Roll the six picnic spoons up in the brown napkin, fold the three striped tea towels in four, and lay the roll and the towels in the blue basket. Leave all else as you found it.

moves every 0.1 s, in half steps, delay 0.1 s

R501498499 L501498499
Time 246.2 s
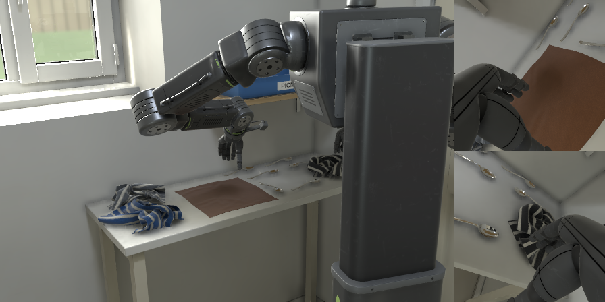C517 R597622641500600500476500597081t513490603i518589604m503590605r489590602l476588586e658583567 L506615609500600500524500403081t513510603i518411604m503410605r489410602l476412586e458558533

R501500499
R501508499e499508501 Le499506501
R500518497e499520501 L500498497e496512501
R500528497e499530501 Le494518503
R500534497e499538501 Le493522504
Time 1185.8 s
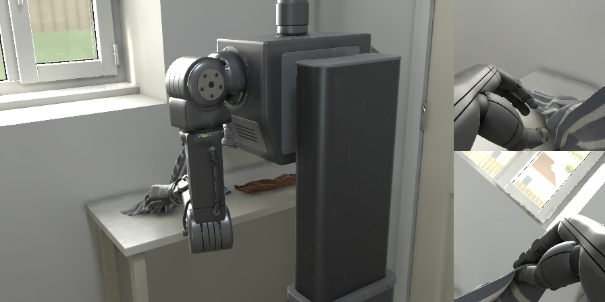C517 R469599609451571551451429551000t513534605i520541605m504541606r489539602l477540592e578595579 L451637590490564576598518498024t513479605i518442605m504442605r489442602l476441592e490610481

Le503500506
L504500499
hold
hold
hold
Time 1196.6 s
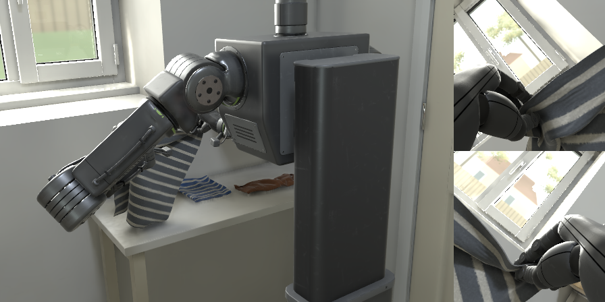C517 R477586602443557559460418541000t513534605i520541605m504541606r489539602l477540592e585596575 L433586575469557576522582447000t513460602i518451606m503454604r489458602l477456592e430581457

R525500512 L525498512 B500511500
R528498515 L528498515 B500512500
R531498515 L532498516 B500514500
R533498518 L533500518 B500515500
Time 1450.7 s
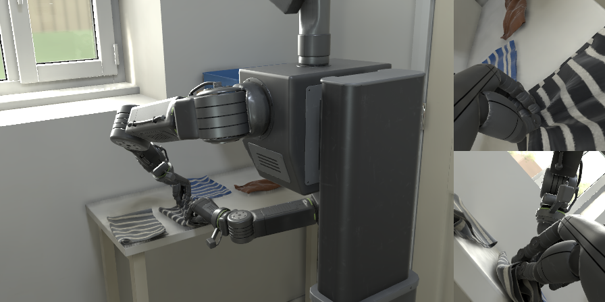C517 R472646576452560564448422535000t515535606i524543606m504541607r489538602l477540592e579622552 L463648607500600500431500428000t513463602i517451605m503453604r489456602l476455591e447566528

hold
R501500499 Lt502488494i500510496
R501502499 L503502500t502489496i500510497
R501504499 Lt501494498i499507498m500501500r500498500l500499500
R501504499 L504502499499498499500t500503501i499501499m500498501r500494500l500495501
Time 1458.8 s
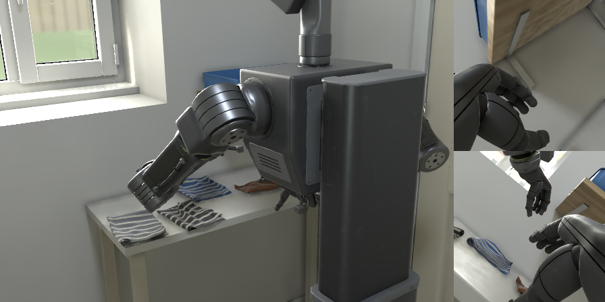C517 R531637594445564554454423544081t512490603i518588605m503588605r489590602l476587586e635597567 L492609628505575566507566425030t512482604i518439605m503439605r489439602l477437592e458601514

L386560394448462503500e546562432
L408558397452474501500e538548442
L433548412462484500500e531534454
L458532438472492499500e522522471
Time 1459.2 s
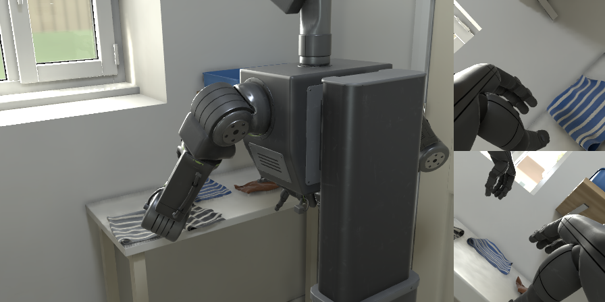C517 R531637594445564554454423544081t512490603i518588605m503588605r489590602l476587586e635597567 L472619610491591541527542413030t512482604i518439605m503439605r489439602l477437592e466612502

L478516465
L491506484
hold
hold
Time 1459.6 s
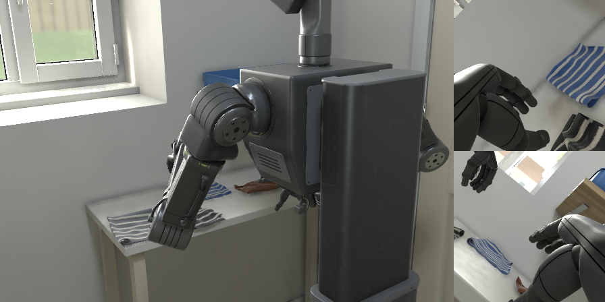C517 R531637594445564554454423544081t512490603i518588605m503588605r489590602l476587586e635597567 L466623602491595530530531410030t512482604i518439605m503439605r489439602l477437592e469615498

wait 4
L499500496
hold
hold
hold
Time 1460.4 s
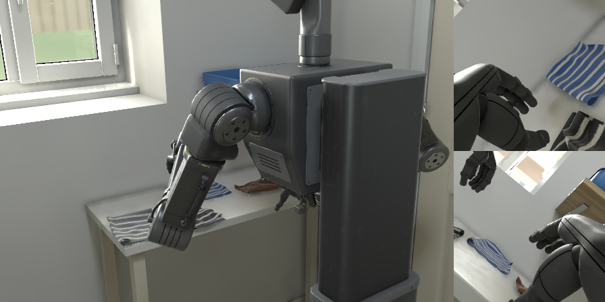C517 R531637594445564554454423544081t512490603i518588605m503588605r489590602l476587586e635597567 L466624602490595529530531410030t512482604i518439605m503439605r489439602l477437592e469615498

hold
R494494497500498503500
R479484495501492507500
R454468489504480516500e484512501
R424448481505466523500e476522501
R400432470509452527500e466530499
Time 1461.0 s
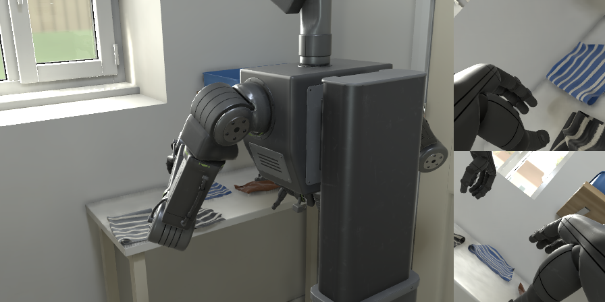C517 R527634594440561551455421542081t512490603i518588605m503588605r489590602l476587586e634598568 L466624602490595529530531410030t512482604i518439605m503439605r489439602l477437592e469615497

R389422462511442526500e456536500
R385424457512436519500e445540500
R389434459513436505500e436542500
R400454473513442488500e429542501
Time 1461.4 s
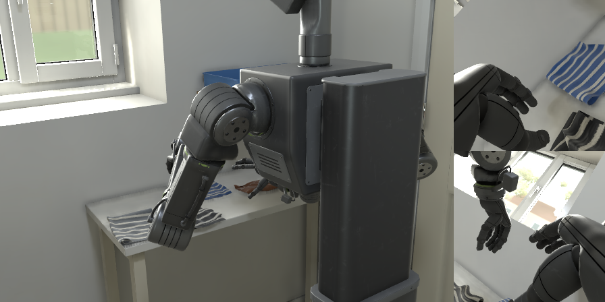C517 R509622587419549532457413524081t512490603i518588605m503588605r489590602l476587586e627604567 L466624602490595529531531410030t512482604i518439605m503439605r489439602l477437592e469615498

R414476496511454468500e424540501
R433498531506474453500e419536502
R453514567500498442500e416532502
R476522597493522438500e417528499
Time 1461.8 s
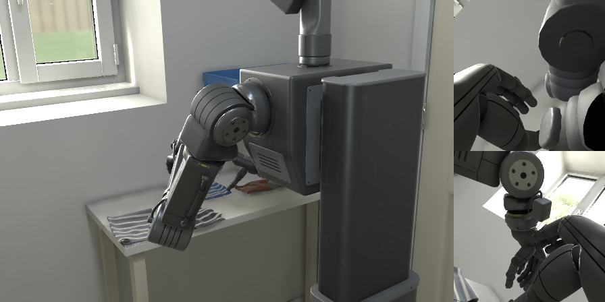C517 R493617585420558511441419503081t512490603i518588605m503589605r489589602l476587586e614611567 L466624602490595529531531410030t512482604i518439605m503439605r489439602l477437592e469615498

R501522617485542437500e418524495
R523518624479556443500e424520492
R542514617476564451500e429516492
R551510600477566461500e441512493
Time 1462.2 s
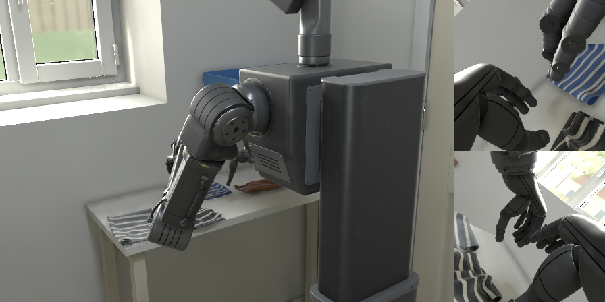C517 R491622603448584517419445521081t512490603i518588605m503589605r489589602l476587586e601615567 L466624602490595529531531410030t512482604i518439605m503439605r489439602l477437592e469615497

R550506579480560473500e451508494
R541502555485546481500e463504496
R527500532490530487500
hold
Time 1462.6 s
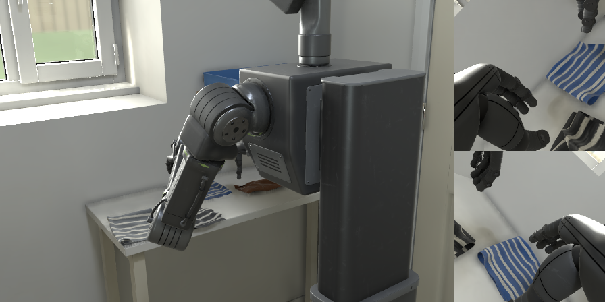C517 R500623619472594520423466554081t512490603i518588605m503589605r489589602l476587586e592617566 L466624602490595529530531410030t512482604i518439605m503439605r489439602l477437592e469615497

R506498503
hold
hold
B500499500
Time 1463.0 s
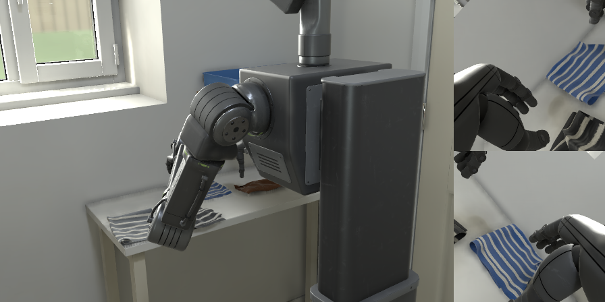C517 R502624621476595519426469560081t512490603i518588605m503589605r489589602l476587586e591617566 L466624602490595529530531410030t512482604i518439605m503439605r489439602l477437592e469615497

B499493499
B497481498
B495468497
R511500503 B493456495
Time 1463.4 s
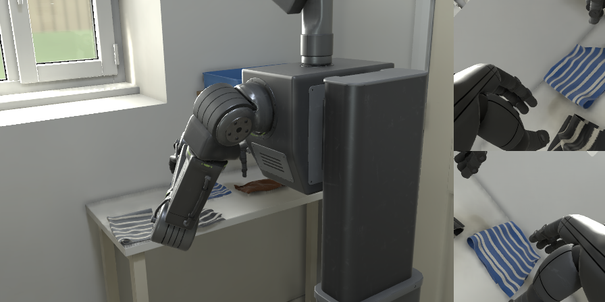C517 R506624622477595520426470560081t512490603i518588605m503589605r489589602l476587586e594617567 L470624603491595530530531410030t512482604i518439605m503439605r489439602l477437592e472615499

B492447494
B491441493
B490438493
B490437493
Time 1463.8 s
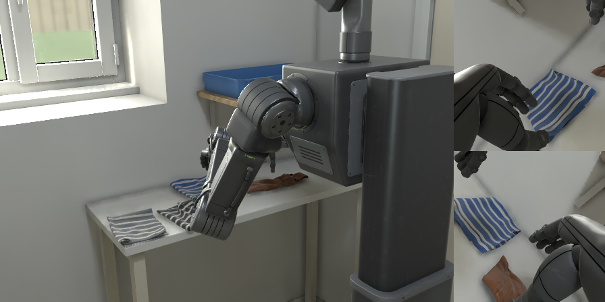C517 R531624633477595520427469561081t512490603i518588605m503589605r489589602l476587586e615617575 L494624615491595530528531409030t512482604i518439605m503439605r489439602l477437592e492615509

B491440493
B492445494
B492452495
B494462496
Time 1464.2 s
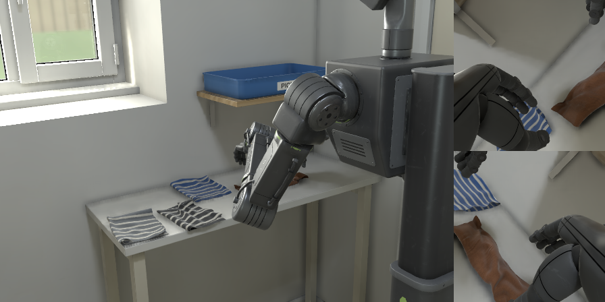C517 R557624643477595520429469563081t512490603i518588605m503589605r489589602l476587586e640617583 L520624626491595530527531409030t512482604i518439605m503439605r489439602l477437592e516615520

B496475497
B498488498
hold
hold
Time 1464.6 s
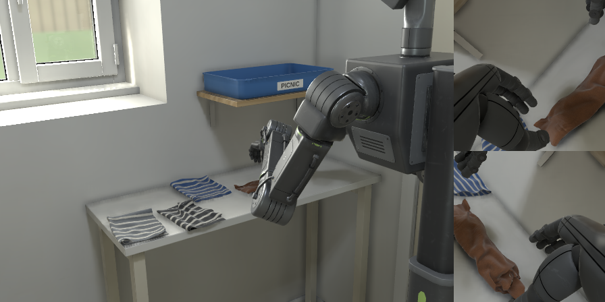C517 R567624647477595521429469563081t512490603i518588605m503589605r489589602l476587586e652617587 L530624630491595530526531409030t512482604i518439605m503439605r489439602l477437592e527615525

hold
hold
hold
hold
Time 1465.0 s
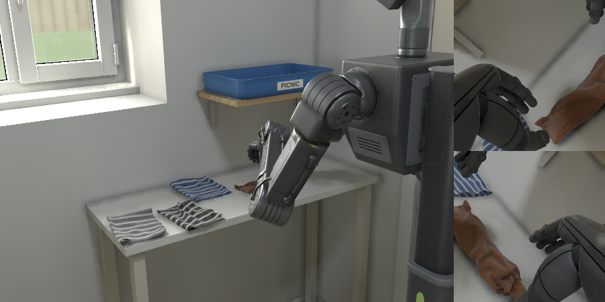C517 R566624646477595521429469563081t512490603i518588605m503589605r489589602l476587586e652617587 L529624629492595530526531409030t512482604i518439605m503439605r489439602l477437592e527615525

hold
hold
R496504504499500499500 L496504504499500499500t500504500i500497500m500496500r500496500l500496500
R490508510497502497500 L493508513496498498500t500503500i500498500m500497500r500497500l500497500
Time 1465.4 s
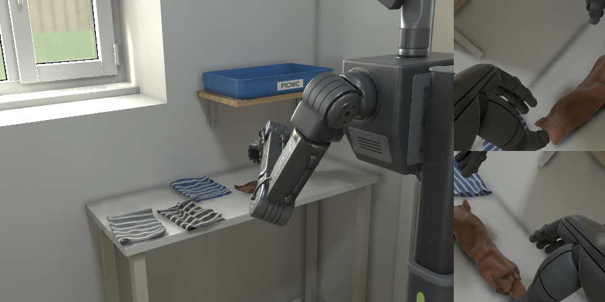C517 R566624646477595521429469563081t512490603i518588605m503589605r489589602l476587586e652617587 L529624629492595530526531409030t512482604i518439605m503439605r489439602l477437592e527615525

R487512515494502497500 L490512518494498497500t500507500i500494500m500494500r500494500l501494500
R484514518493502496500 L488514519494498497500t500502500i500498500m500499500r500499500l500498500
R485514517493502496500 L488514519494498497500t500507500i500493500m500494500r500494500l500495500
R484514515496502496500 L488514517494498497500t500502500i500498500m500498500r500498500l500498500e488484522
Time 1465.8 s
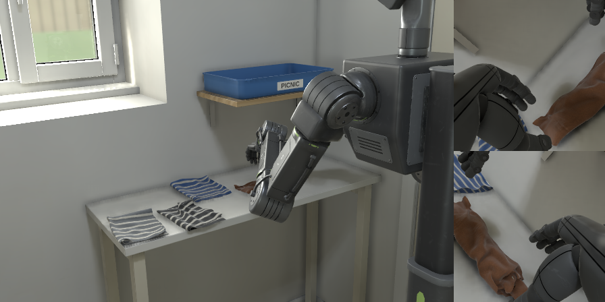C517 R564626649480596518429473565081t512490603i518588605m503589605r489589602l476587586e649616589 L527626633493596527528527408040t512487604i518434605m503434605r489434602l477432592e527614528

R484514515494502497500i500501500l500501500 L488514517493498496500t500507500i500493500m500493500r500493500l500493500e485484522
R484514515494502497500 L487514518494498497500t500502500i500499500m500498500r500498500l500498500
R485514517494502497500 L488516519493498496500t500507500i500494500m500494500r500493500l501497500
R485514517496502496500m500501500 L488514519494498497500t500502500i500498500m500498500r500498500l500499500e489482524
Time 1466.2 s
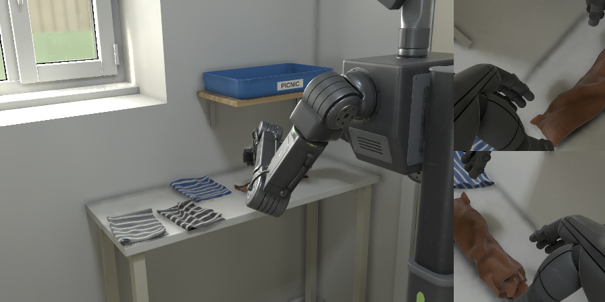C517 R561629652482597514429477567081t512490603i518589604m503589605r489589602l476586587e645615591 L525629636495597523529523407050t512492605i518429606m503429605r489429603l477427592e525612531

R485514517496502496500 L490514518494498497500t500507500i500493500m500493500r500493500l500494498e482478522
R484514515493502496500 L488512517494498497500t501503500i500497500m500497500r500498500l500497499e482478522
R484512515493502496500 L488514517494498497500t501507500i500493500m500493500r500493499l500494497e489480524
R484512515494502497500e482484522 L487514518493498496500t500503500i500497500m500497500r500497499l500496499e498484524
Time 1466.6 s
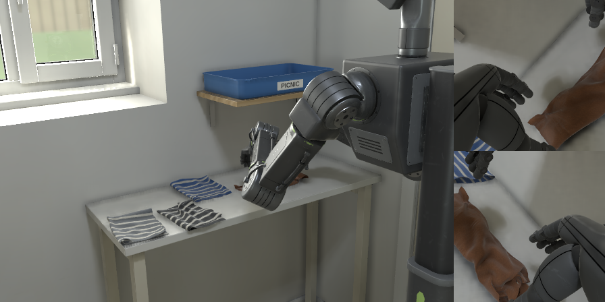C517 R558632655485598511429481568081t512490603i518588604m503589605r489589602l476586587e641613593 L523632639497598519531519407062t512498605i518423606m503423605r489423603l477423591e523609535

R485514517496502496500t500499500r500501500 L488514519494498497500t500508500i500493500m500492500r500492500l500494497
R487516515494502497500 L488514517494498497500t500503500i500497500m500497500r500497500l500496498
R485516514493502496500 L490516515493498496500t500507499i500493499m500493500r500493500l499493497
R487516512493504496500e481482521 L490516515493498496500t500506499i500494499m500494500r500494500
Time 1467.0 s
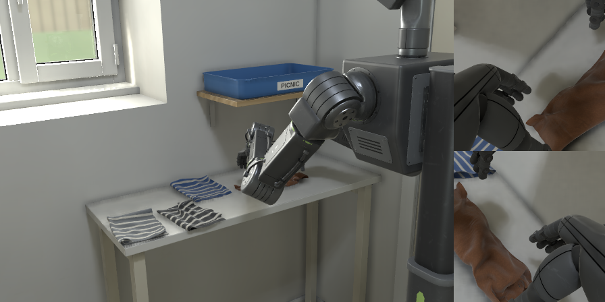C517 R555635658487599508430486570081t512489603i518588604m503589605r489590602l476587587e638611596 L521635643499599515532515407075t513505605i518417606m503417605r489416602l477417588e523606539

R487518512493506496500e482478525 L490518515492496494500l500496498
R488520514490506495500e482476525 L490518515492496494500l500498499
R487520512490506495500e480476522 L491520514492496494500
R487520512490506495500e478478521 L491520514492496494500
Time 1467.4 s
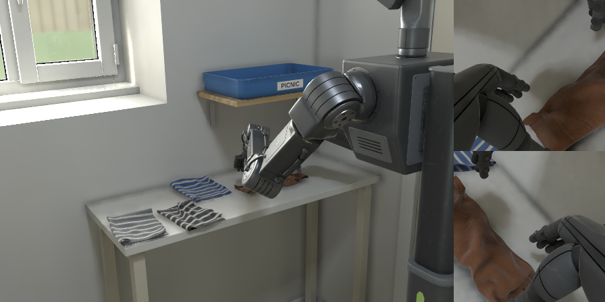C517 R553638661490599503432491572081t512489603i518588604m503589605r489591602l476587587e635608600 L519638645502599510535508407081t513510603i518412605m503411606r489410602l476412586e524604543

R487520510490506495500e477478519 L491520514492496494500
R488520508492506497500e478478518 L493522513492496494500
R493520507494504497500 L494522508
R497524503 L497524503
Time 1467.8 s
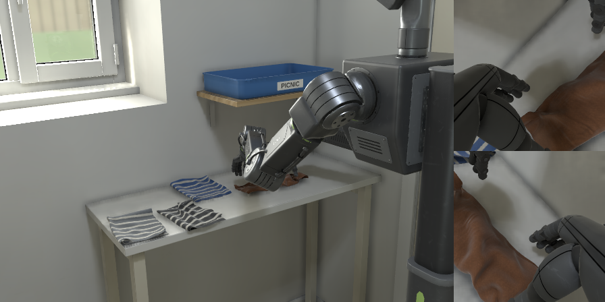C517 R551642662493600497434497575081t512489603i518588604m503589605r489591602l476587587e632604603 L517642648506600505537502407081t513510603i518412605m503411606r489410602l476412586e525601548

R500524500 L500524500
R500524497 L501524499
R501526499 L501526499
R501526499 L500526497
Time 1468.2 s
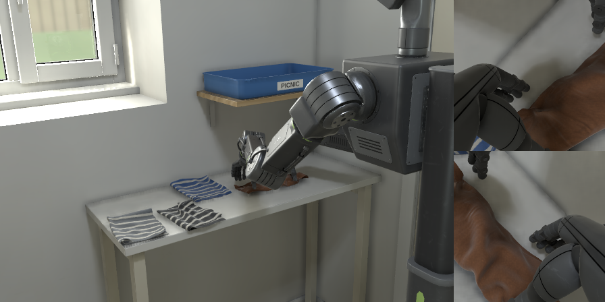C517 R550647663494600497434498575081t512489603i518588604m503589605r489591602l476587587e630603603 L517647648506600504537502407081t513510603i518412605m503411606r489410602l476412586e527600549

R501518499
L500508497
hold
hold
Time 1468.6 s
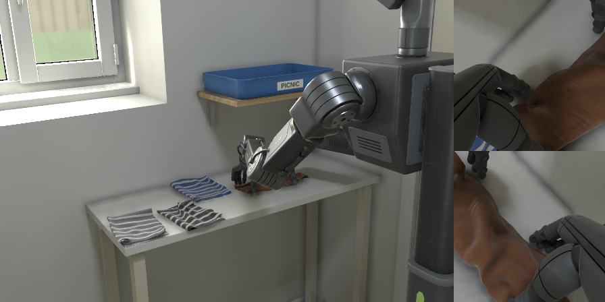C517 R550650663494600497434498575081t512489603i518588604m503589605r489591602l476587587e630604603 L517650648506600504537502407081t513510603i518412605m503411606r489410602l476412586e527601549

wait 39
R500500497 L501500499
R500502497 L501502499
hold
R500502497 L502502496
R501502499 L502504496
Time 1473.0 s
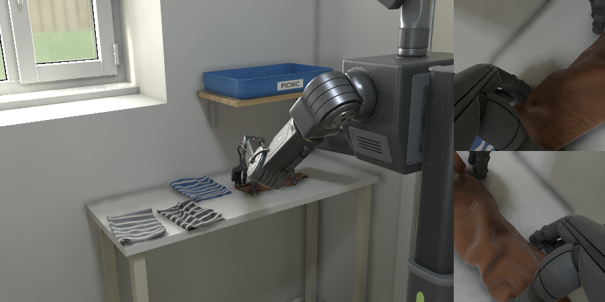C517 R550650663494600497434498575081t512489603i518588604m503589605r489591602l476587587e629604602 L517650649506600504537502407081t513510603i518412605m503411606r489410602l476412586e528601550

R501504499
L501504499
R500502497 L501504499
R500502497
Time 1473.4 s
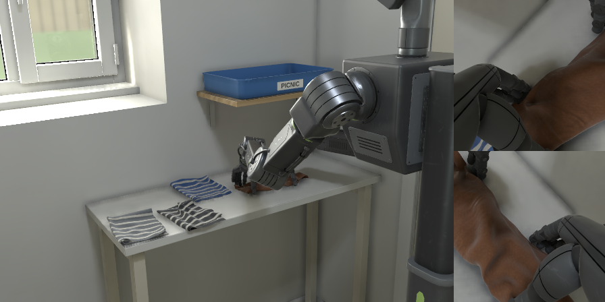C517 R550651663494600497434498575081t512489603i518588604m503589605r489591602l476587587e629604602 L517651648506600504537502407081t513510603i518412605m503411606r489410602l476412586e528601549

R500504497 L501504499m501499500
hold
R501504499t500502500i500499500r500497500l501500500 Lt500498501i500501500m501501500r500502500l500502501
Rt500507502i500496501m500498500l501500500 L501502499m501502500
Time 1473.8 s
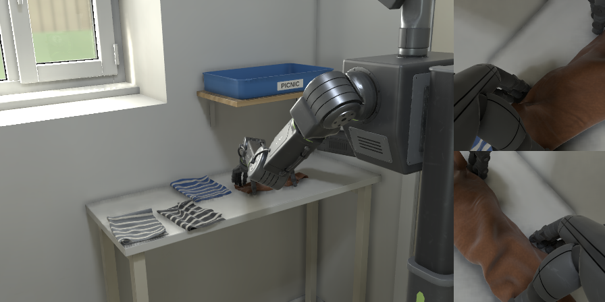C517 R550651663494600497434498575081t512489603i518588604m503589605r489591602l476587587e629604602 L517651648506600505537502407081t513510603i518412605m503411605r489410602l476412586e528601550

R500504500t500515503i500492502m500494500r500496500l500499501 Lt500496501i500502500m501504500r500504500l500502501
Rt501518504i500492502m500492501r500492500l500495503 Lt500491502m500502500
Rt501512503i500496501m500494501 Lt500484503i500503501m500504501
R503504497t501507501l500496502 Lt500480502i500504501m500505501r500504500l500503502
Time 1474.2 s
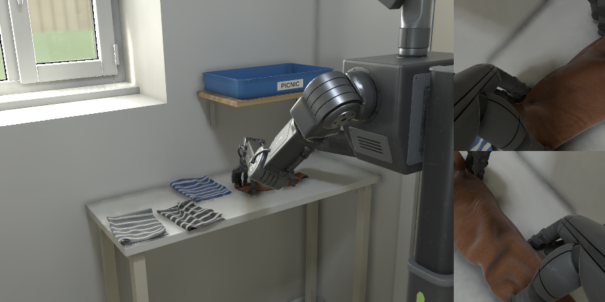C517 R550651663493600497434498575072t512498605i517580607m503585605r489585602l477585588e629604602 L517651648506600505537502407079t513507604i518418606m503412605r489414602l476414587e528601550

R501504499t500509501i500498500m500497500 Lt501480502i500505501m500505501
R501502499t501513501i500496500m500496500
Ri500496500r500499500 Lt501487500i500503500m500502500r500502500l501502501
R500504500t501512500i500498499m500498500l500499500 L500504500m500502500
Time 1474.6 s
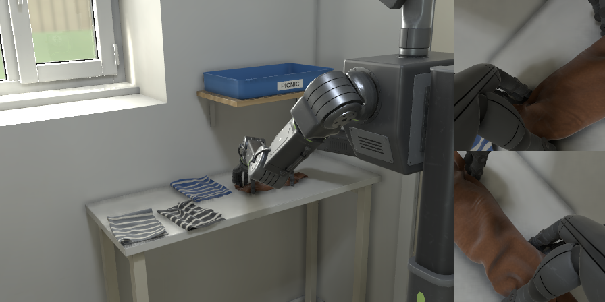C517 R550651663494600497434498575063t512503606i517576608m503581606r489580602l477581589e629604602 L518651648506600504537502407062t512494606i517423608m503417606r489418602l476417588e528600550

Ri500499499r500499500 L499504499t501490499i500501500l500502501
R500504500i500500499m500499500r500499500l500499500 L499502499t501490499i500502500m500503500r500502500l500502501
Rt500509500i500500499m500498500r500498500l500499501 Lt501491499i500503500m500503500r500503500l500502501
R501502499i500500499 L500502500t500492498i500504499m500504500r500504500l500503501
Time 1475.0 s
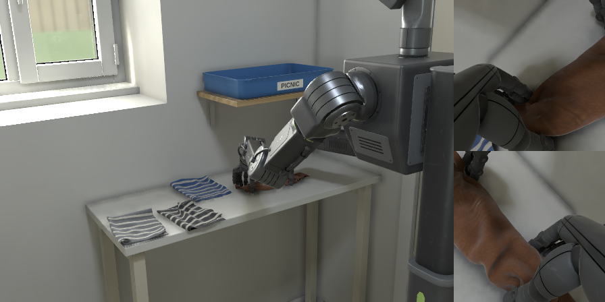C517 R550651663494600497434498575055t513508606i517572608m503580606r489579602l477580590e629604602 L517651648506600504537501407053t513488606i517425607m503419606r489419602l477419589e528600550

R501502499i500500499 Lt500488497i500508498m500509499r500507500l500506502
Ri500500498 Lt500493498r500510500l500509502
Rm500499500 Lt500498499
Rt501507499 Lt500506500i500499499r500503500l500503500
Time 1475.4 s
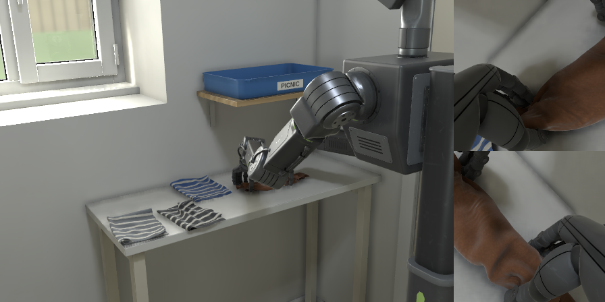C517 R550651663494600497434498575052t513510607i517571608m503578606r489578602l477579590e629604602 L517651648506600504537502407034t513477603i517434606m503426605r489427602l477426592e528601550

Rt501508499i500499499m500498500r500498500l500498501 Lt499513501i500495500m500501500r500498500l500498500
R501500499t501508499i500498500m500497500r500497500l500497501 L501500499t499515501i500494500m500500501r500497500
Rt500509498i500496499m500496499r500495500l500496501 Ll500498500
R501502499t500509498i500495499m500495499r500495500l500496501 Lt500509500l500499500
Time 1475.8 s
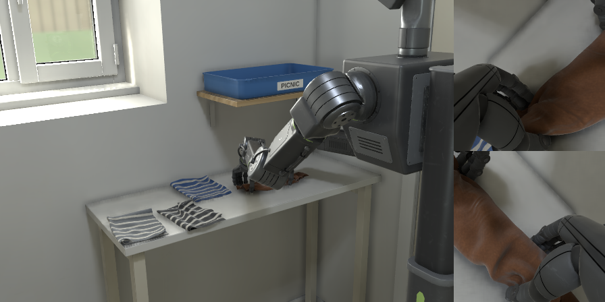C517 R550651663494600497434499575047t513514606i517571606m503576606r489576602l477577591e629604602 L517651648506600504537502407044t513486604i517430605m503428605r489429602l477427592e528601550

Rt500510497i500490498m500489499r500491500l500492500 Lt500507500m500499500
Rt500504498i500492499m500491500r500488500l500489500
R499502499t500502499m500493500r500489500l500490500 L500502497t501500500
R499502499t499500500m500496500r500492500l500493500
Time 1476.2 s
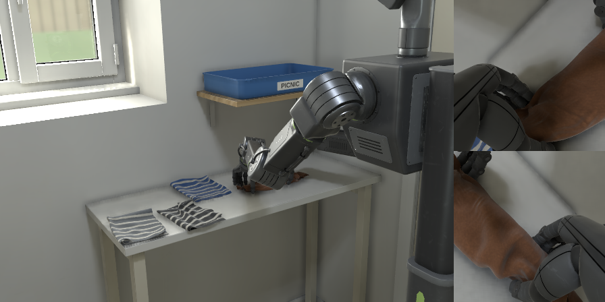C517 R550651663494600497434498575034t513520604i517564605m503568605r489567602l477567592e629604602 L517651648506600505537502407054t512495604i517429605m503429605r489428602l477426592e528601550

R500504497t500499500 Lt501498500
Rt500499500i500499500r500496499
Rr500496499
Rt500498500 Lt500498501m500499501
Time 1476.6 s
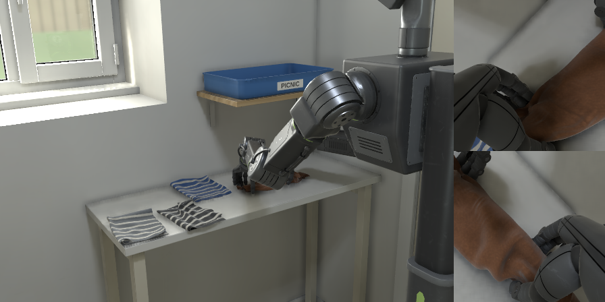C517 R550651663493600497434498575032t513518604i517562605m503565605r489561603l477561592e629604602 L517651648506600504537502407054t513495604i517429605m503428605r489428602l477426592e528601550

Rt499498501i500501501r501498500 Lt500497500i500501500m500500501r500503500l500503500
Rt499496501i500503501m500501501r501502500l499504500 Lt500490500i500504500m500502500r500506500l500506500
Rt499493501i500506500m500504501r500507500l499509500 Lt501483499i500508500m500504500
R501502499t499491501i500507500m500505501r500509500l500508500 Lt501480497i500510499m500506499r500504500l500504500
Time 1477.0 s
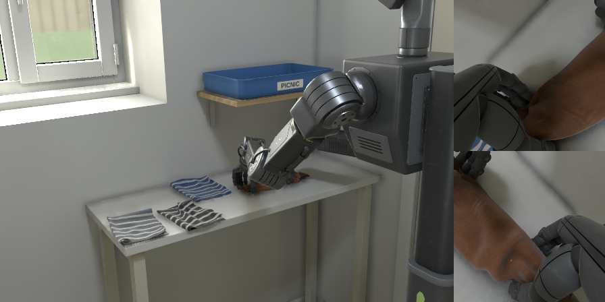C517 R550651663493600497434498575034t513518604i517563606m503565605r489561603l477561592e629604602 L517651648506600505537502407051t513492604i517430605m504428605r489431602l477429592e528601550

Rt499491500m500506500l501506500 Lt501486498m500506499r500504500l500504500
Rt500491500l500504500 Lt500495499i500505499m500507499r500507500l500507500
Rt500492500m500504500 Lt500502501i500502500m500506500r500507500l500507500
Rt500493500 Lt499504501
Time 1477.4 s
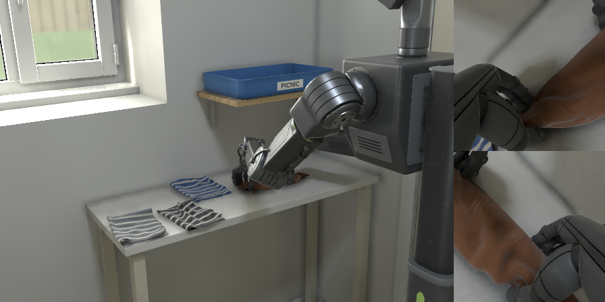C517 R550651663494600497434498575045t513512604i517570606m503569605r489570603l477571592e629604602 L517651648506600505537502407026t513475603i517440604m504434604r489437602l477436592e528601550

Rt500494500 Lm500503501r500504500l500503500
Rm501502501 L501502499l500503500
Rm501501501 Lt500503501r500502500
Rt500498500m501502501
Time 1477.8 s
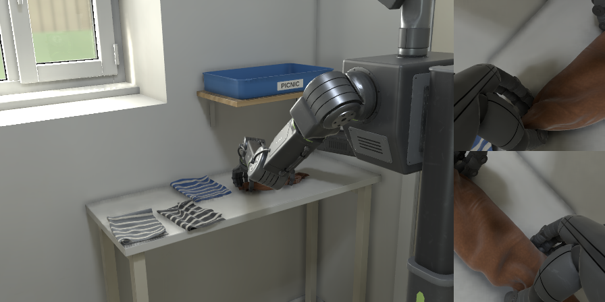C517 R550651663494600497434498575051t513507604i517570606m503571605r489570603l476572592e629604602 L517651648506600505537502407027t513479603i517440605m504438605r489443602l476441592e528601550

Rt500509500i500497500m500499500r500495500l500495500 Lr500501500
R500502497t501517499i500494499m500496500 L502502496i500500501r500501500
Rt501522498i500491499m500495500
Rt501516498m500494499r500496499l500497500 Lm500501500l500501500
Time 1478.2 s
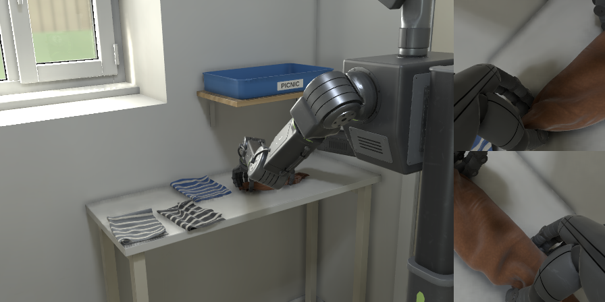C517 R550651663494600497434498575041t513514604i517566605m504570605r489566603l477567592e629604602 L517651648506600505537502407027t513479604i517440605m504438605r489444602l476442592e528601550

Lt500502500
Rt500501500i500498500m500497500r500498500l501500500 Lt500505501i500497500m500499501r500496500l500496500
Rt500493501i500503500m500500501r500502500l500503500 Lt500508501i500494500m500496501r500490500l500490500
Rt499490501i500504500m500502501r500504500l500504500 L500500497t500509501i500493500m500494501r500490500l500489500
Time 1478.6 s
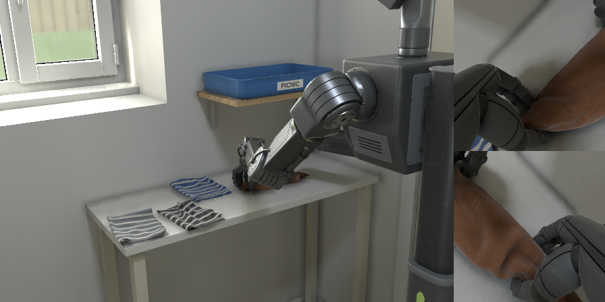C517 R550651663494600497434498575031t513521604i517563605m504566605r489565602l477566592e629604602 L517651648506600505537502407029t513480604i517439606m504438605r489443602l476441592e528601550

Rt499490501i500504500 Lt500509500m500493500r500491500l501492499
Rt499491500 Lt500509500m500494500
Rt500492500m500502500 Lt500507500m500496500r500498500
Rt500493500 L501502499t500506500l500499500
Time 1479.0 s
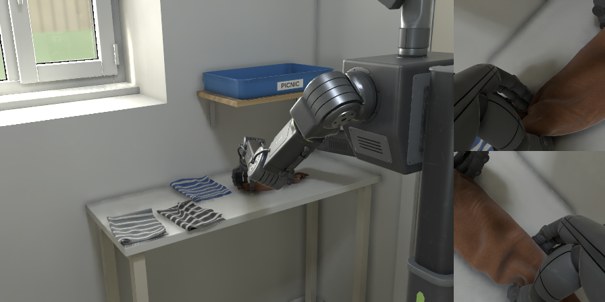C517 R550651663494600497434498575042t512513604i517567605m504567605r489568602l477569592e629604602 L517651648506600504537502407043t513488604i517433606m504432605r489432602l477431591e528601550

Rt500501500i500499500m500501500r500496500l500497500 Lt500499500i500501500m500499500r500503500l500503500
Rt501510499i500496500m500498500r500494500l500494500 Lt500490499i500505499m500502500r500506500l500506500
Rt501517498i500492500m500496500r500494500 Lt501482498i500508499m500504500l500505500
Rt501520497i500491499m500494499 L501500499t501479496i500509498m500506499
